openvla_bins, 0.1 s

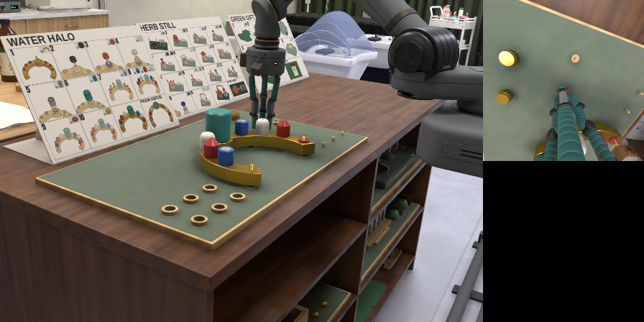R 55 -103 1390, -5 94 34, 90 -11 42, 25. Base. Camera 426, 4 -94 -35

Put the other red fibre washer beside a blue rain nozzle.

128 121 125 128 128 128 45 128 128 128
